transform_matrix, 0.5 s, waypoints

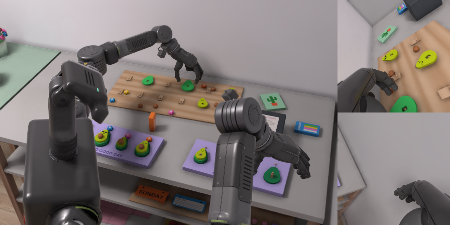R 519 -176 328, 0 0 -100, 100 0 0, 96, tips 15 -12 123, 21 106 124, 4 106 125, -13 107 122, -28 104 102. L 516 611 55, 0 0 -100, -93 36 0, 58, tips 15 -11 124, 24 -84 126, 6 -83 125, -10 -40 66, -21 -39 60. Base. Camera 173 -760 1034, 14 76 -63, 98 -21 -3
right matrix: 0.000 1.000 -0.002 0.519 1.000 0.000 -0.002 -0.176 -0.002 -0.002 -1.000 0.328; gripper: 0.096; thumb: 0.015 -0.012 0.123; index: 0.021 0.106 0.124; middle: 0.004 0.106 0.125; ring: -0.013 0.107 0.122; little: -0.028 0.104 0.102
left matrix: -0.365 -0.931 -0.001 0.516 -0.931 0.365 -0.002 0.611 0.003 0.000 -1.000 0.055; gripper: 0.058; thumb: 0.015 -0.011 0.124; index: 0.024 -0.084 0.126; middle: 0.006 -0.083 0.125; ring: -0.010 -0.040 0.066; little: -0.021 -0.039 0.060
base: 0.000 0.000 0.000

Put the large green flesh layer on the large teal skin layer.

right matrix: 0.000 1.000 -0.002 0.519 1.000 0.000 0.000 -0.176 0.000 -0.002 -1.000 0.328
left matrix: -0.364 -0.931 -0.002 0.516 -0.931 0.365 -0.003 0.610 0.003 0.000 -1.000 0.025; gripper: 0.057; index: 0.024 -0.083 0.126; middle: 0.006 -0.084 0.126; ring: -0.010 -0.041 0.065
